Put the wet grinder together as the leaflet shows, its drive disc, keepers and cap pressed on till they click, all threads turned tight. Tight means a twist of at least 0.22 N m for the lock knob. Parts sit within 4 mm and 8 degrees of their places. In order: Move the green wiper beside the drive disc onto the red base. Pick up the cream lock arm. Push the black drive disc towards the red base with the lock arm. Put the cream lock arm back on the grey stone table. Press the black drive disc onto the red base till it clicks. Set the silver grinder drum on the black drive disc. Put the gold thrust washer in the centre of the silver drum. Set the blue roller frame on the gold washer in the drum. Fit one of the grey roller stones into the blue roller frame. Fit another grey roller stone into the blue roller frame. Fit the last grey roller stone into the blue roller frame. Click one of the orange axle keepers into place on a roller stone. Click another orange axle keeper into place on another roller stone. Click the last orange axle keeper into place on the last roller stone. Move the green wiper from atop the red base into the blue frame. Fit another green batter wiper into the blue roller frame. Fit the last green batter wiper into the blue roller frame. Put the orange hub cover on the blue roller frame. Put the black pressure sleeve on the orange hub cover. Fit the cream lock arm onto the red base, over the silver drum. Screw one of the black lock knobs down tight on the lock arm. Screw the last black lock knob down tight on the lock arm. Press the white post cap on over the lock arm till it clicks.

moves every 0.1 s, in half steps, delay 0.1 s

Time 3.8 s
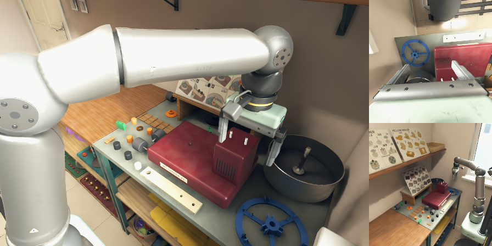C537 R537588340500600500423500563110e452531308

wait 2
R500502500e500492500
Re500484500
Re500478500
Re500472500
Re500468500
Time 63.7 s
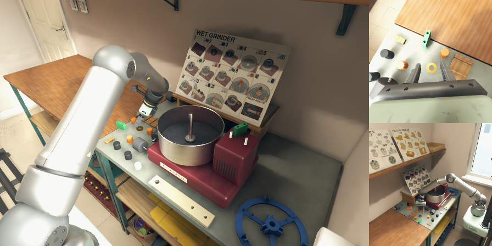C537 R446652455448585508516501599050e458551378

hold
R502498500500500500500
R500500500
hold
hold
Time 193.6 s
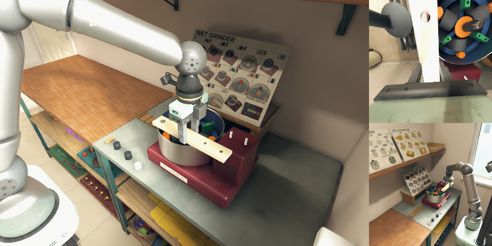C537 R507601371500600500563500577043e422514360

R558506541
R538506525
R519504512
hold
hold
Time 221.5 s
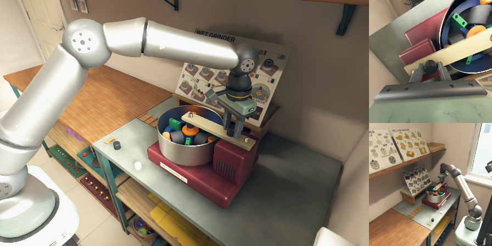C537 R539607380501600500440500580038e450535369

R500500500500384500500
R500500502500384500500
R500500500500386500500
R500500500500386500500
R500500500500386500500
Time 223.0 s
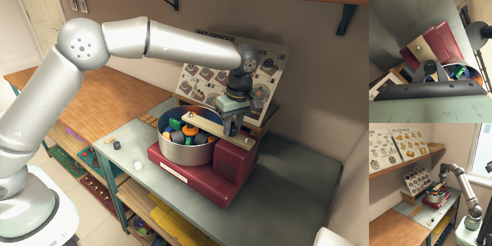C537 R539607380500600500404500471029e452533361

R500500498500608500500
R500500498500608500500
R500500498500608500500
R500500498500606500500
R500500500498606500500
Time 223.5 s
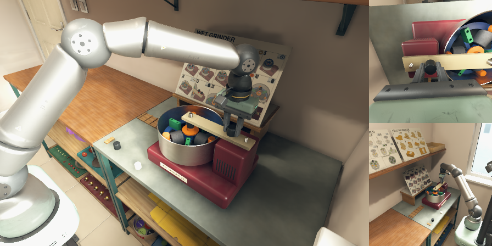C537 R539607380500600500426500568029e450534367

R500500500498608500500e494512531
R500500500500608500500
R498500500500608500500
R498500500500608500500
R498500500500606500500
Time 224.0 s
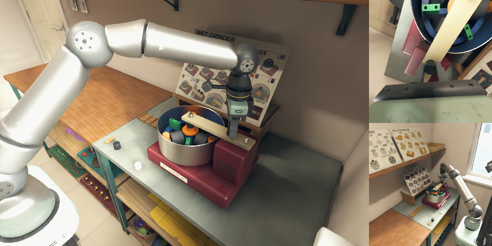C537 R539607380500600500521500598029e449537374

R498500500500606500500e498518528
R500500500500608500500
R500500500500608500500
R500500500500606500500
R500500502500606500500
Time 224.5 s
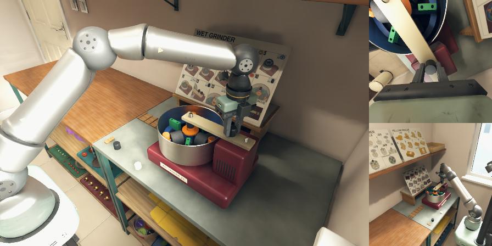C537 R539607380500600500595500532029e449541380

R500500502500606500500
R500500502500608500500
R500500502500608500500e502522524
R500500502500606500500
R500500502500604500500
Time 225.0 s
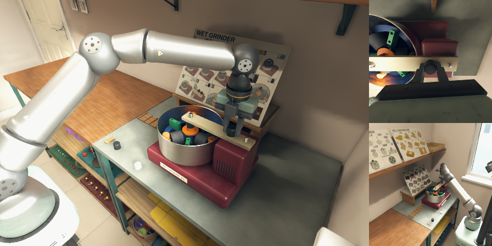C537 R539607380500600500576500435029e449546386

R500500502500570500500
R500500500500526500500
hold
hold
R500500502500500500510
hold
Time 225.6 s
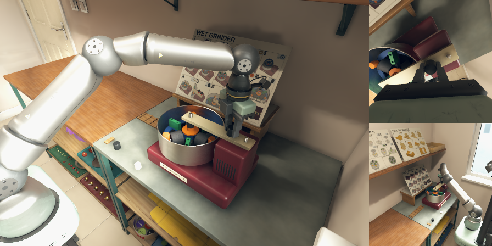C537 R539607380500600500544500410029e449548388

hold
hold
R500502498500482500500
R500500498500436500500
R500500498500398500500e501486486
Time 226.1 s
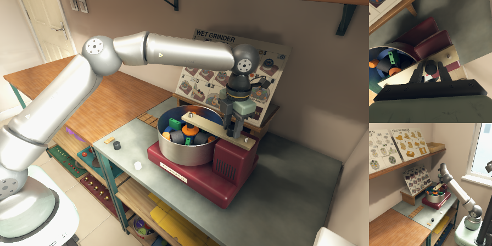C537 R539607380500600500549500413039e449548388

R502500500500386500500
R500500502500384500500
R500498500500386500500
R500500500500384500500
R500500500500384500500e501484482
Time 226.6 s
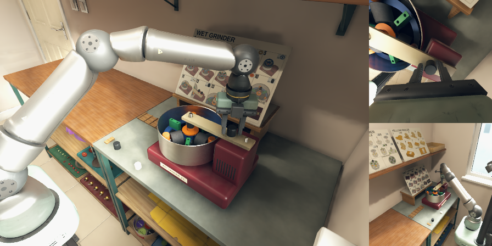C537 R539607380500600499600500498039e449543382

R500498498500386500500
R500500500500384500500
R500500500500384500500
R500500500500384500500
R500500500500384500500
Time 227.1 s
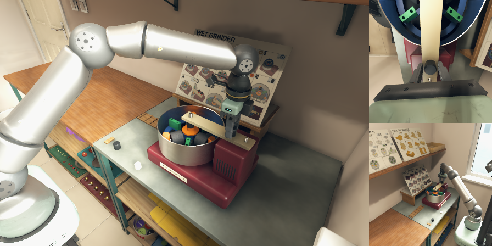C537 R539607380500600500545500589039e449538376

R500500500498386500500e502490480
R500500500498386500500
R500500500500384500500
R500500498500384500500
R500500500500384500500
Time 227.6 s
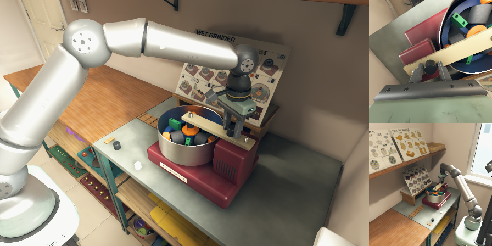C537 R539607380501600500440501580039e450534369

R500500502500384500500e506496481
R500500500500384500500
R500500500500384500500
R500498498500386500500
R500498500500400500500
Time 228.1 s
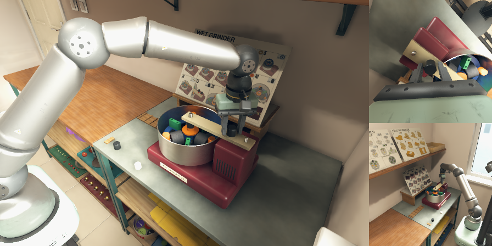C537 R539607380500600501402500481039e451533362

R500500502500440500500
R500502502500476500461
hold
R500500498500498500500
hold
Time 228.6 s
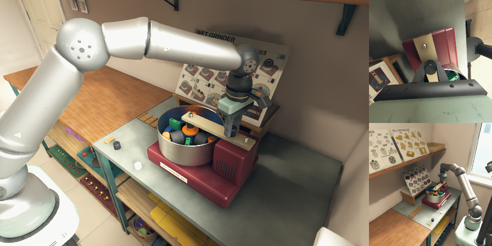C537 R539607380500600500423500436028e452532359

R500500500500518500500
R500500500500562500500
R500500500500594500500
R500500500500606500500
R500500498500608500500e492504529
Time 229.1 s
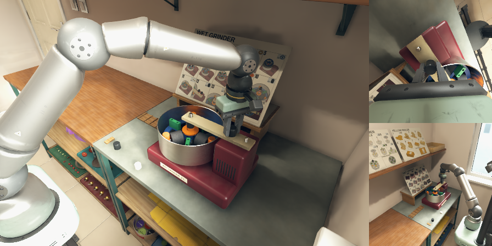C537 R539607380500600500404500472028e452533361

R500500498500608500500
R500500498500608500500
R500500498500608500500
R500500498500608500500
R498500498500608500500
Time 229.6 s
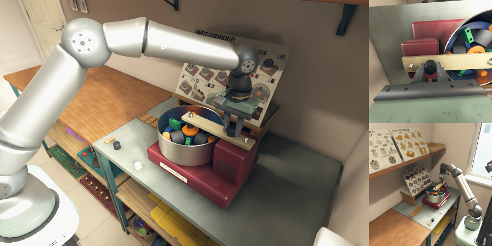C537 R539607380500600500427500568028e450534368

R498500500500608500500
R498500500500608500500e496514528
R498500500500608500500
R498500500500608500500
R498500500500608500500
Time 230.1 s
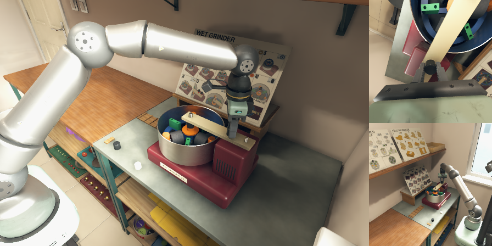C537 R539607380500600500522500598028e449537375

R498500500500608500500
R498500500500608500500
R498500500500608500500e500520526
R498500502500608500500
R500500502500608500500
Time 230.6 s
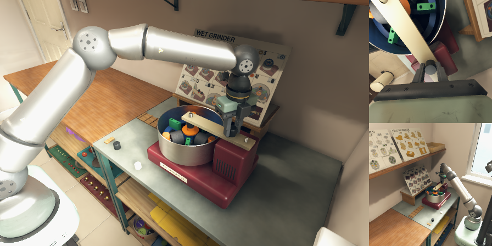C537 R539607380500600499595500530028e449541381

R500500502500608500500
R500500502500608500500
R500500502500600500500e500520522
R500500502500582500500
R500500502500564500500
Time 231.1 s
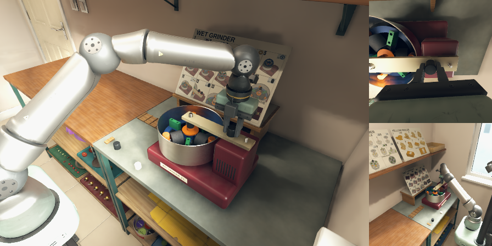C537 R539607380499600500576500435028e449546386

R500500502500550500500
R500500502500536500500
hold
R500500500500506500500
hold
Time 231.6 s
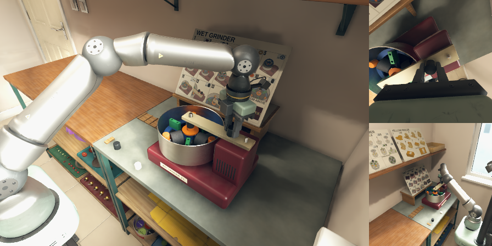C537 R539607380499600500545500411028e449548388

hold
R500500502500502500512
hold
hold
hold
R500494498
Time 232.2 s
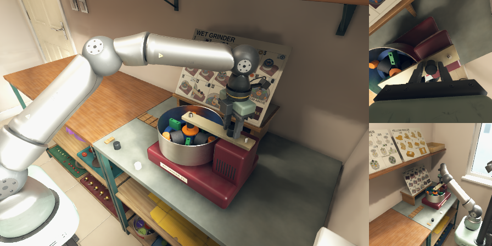C537 R539607380500600500544500410040e449548388

R500478498
R498462500
R490456503500494500500
R473462510500484500500
R445478521500468500500
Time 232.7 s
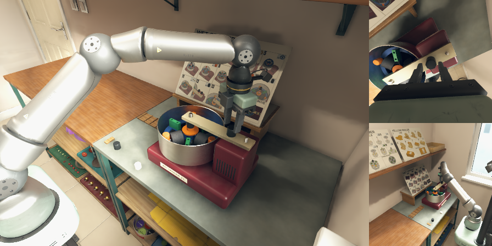C537 R538600380500600500545500411040e448546387

R422488530500452500500e422454522
R405490538500442500500e405448520
R395490541500438500500
R391492539500436502500
R393498539498434502503
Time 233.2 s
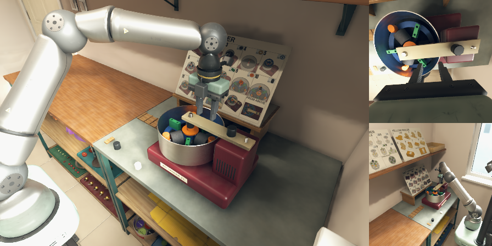C537 R516596389500600500580500440040e426532390

R395506541498434500500
R399514538500434500500
R403524536500436502500
R409534536500436502500
R411542535500436500500e455476464
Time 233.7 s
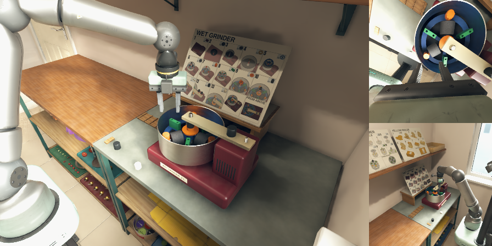C537 R487599399500600500600500500043e402518380

R414550531500436500500
R418560531500436500500
R420568531500436502500
R422574530500434500500
R422580528500434500500
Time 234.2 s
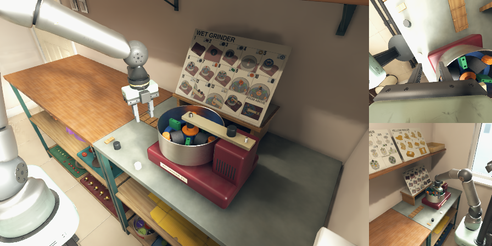C537 R464614408500600500581500559043e393513372

R424580528500436500500
R424580530500436500503
R422580528500436502500
R424576528500438502500
R432572526500442500500
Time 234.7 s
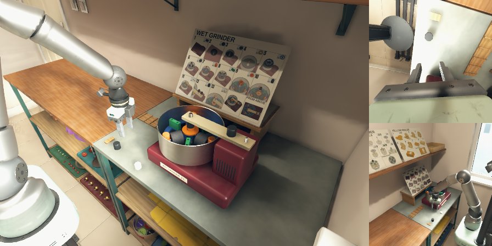C537 R442637417500600500530500595046e391515377

R444560523502452500500
R459542515502466500500
R477524508500480500500
R488510503500492502500
hold
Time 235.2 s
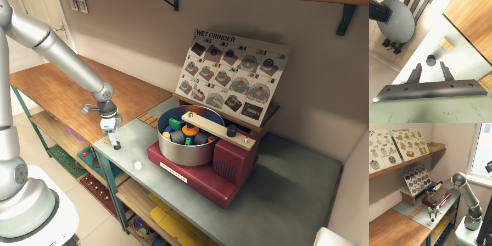C537 R428651422501600500491500600046e390519384

R500498500500500500500
hold
hold
R502500500
hold
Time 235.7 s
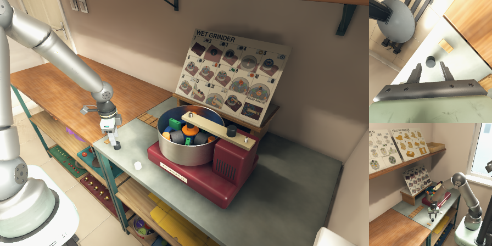C537 R428651422500600500490500599046e391519384

hold
R502510500
R502520500
R502530502
R502534500
R502528500
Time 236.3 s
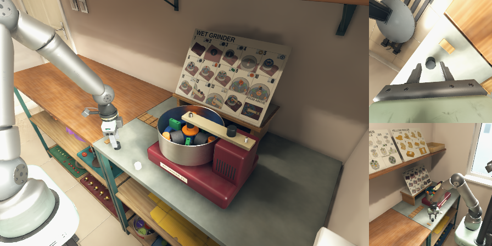C537 R428655422500600500490500599046e392521387

R500520500
R498510500
hold
R502500500
R502500500500500500460
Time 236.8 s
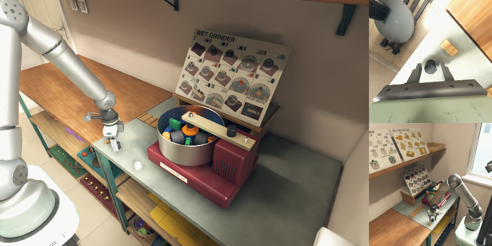C537 R429660422500600500490500599046e394524391

R500500500500500500460
R500500500500500500471
hold
hold
hold
R500484500500498500500
